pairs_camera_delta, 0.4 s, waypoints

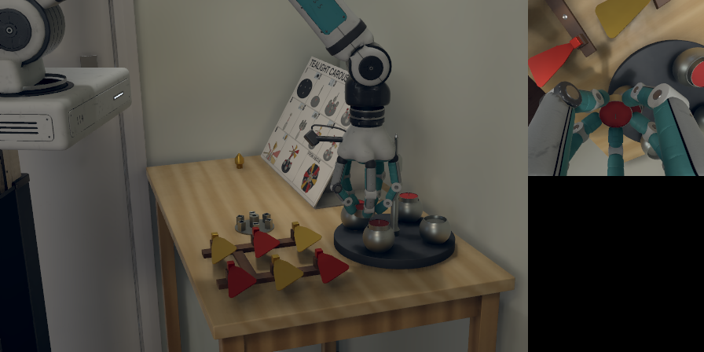R 180 51 1314, 2 95 31, 94 -13 31, 33, tips 0 -26 146, 24 -8 146, 14 19 147, -14 19 146, -23 -8 147. Base. Camera 1357, -3 -95 -31

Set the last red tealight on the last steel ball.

position x=+91 y=-2 z=-14 rotation rx=-1.0 ry=-28.2 rz=-9.7 grip=-15 thumb thumb_x=+0 thumb_y=+3 thumb_z=-1 index index_x=-6 index_y=+2 index_z=-2 middle middle_x=-4 middle_y=-6 middle_z=-3 ring ring_x=+3 ring_y=-4 ring_z=-2 little little_x=+6 little_y=+2 little_z=-3 | base forward=+0 left=+0 turn_left=+0.0
